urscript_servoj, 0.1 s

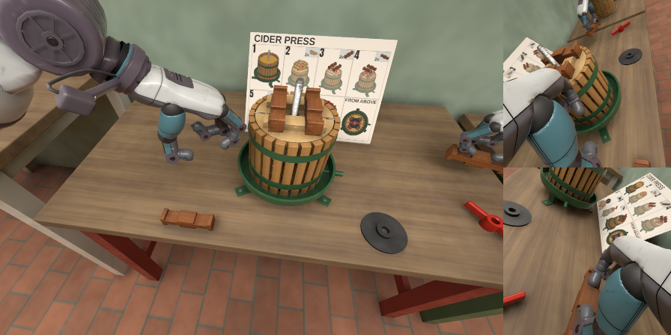R joints 19 83 18 92 118 -74 -66, 597 -611 97, 0 2 -100, 49 87 2, 19, tips 24 30 134, 25 84 136, 9 54 86. L joints 114 55 -68 132 91 -66 6, 550 59 206, -2 -2 -100, -33 94 -1, 31, tips 24 -23 134, 25 -93 136, 9 -55 93. Torso joints 280. Base. Camera 254 -5 505, 64 -4 -76, -7 -100 0
servoj([0.3360, 1.4497, 0.3131, 1.6036, 2.0519, -1.2911, -1.1468]) # right
rq_move(215) # right
set_thumb([0.024, 0.030, 0.134]) # right
set_index([0.025, 0.084, 0.136]) # right
set_middle([0.009, 0.054, 0.086]) # right
servoj([1.9938, 0.9671, -1.1825, 2.3021, 1.5879, -1.1503, 0.0988]) # left
rq_move(190) # left
set_thumb([0.024, -0.023, 0.134]) # left
set_index([0.025, -0.093, 0.136]) # left
set_middle([0.009, -0.055, 0.093]) # left
set_torso([0.280])
set_base([0.000, 0.000, 0.0000])

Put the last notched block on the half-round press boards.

servoj([0.3678, 1.5537, 0.2673, 1.6691, 2.1448, -1.2573, -1.0905]) # right
rq_move(246) # right
set_thumb([0.024, 0.038, 0.131]) # right
set_index([0.026, 0.075, 0.132]) # right
set_middle([0.009, 0.054, 0.084]) # right
servoj([1.8806, 1.0508, -1.1794, 2.2990, 1.7155, -1.1209, -0.2846]) # left
rq_move(188) # left
set_middle([0.009, -0.055, 0.092]) # left
set_base([0.000, 0.000, -0.0001])
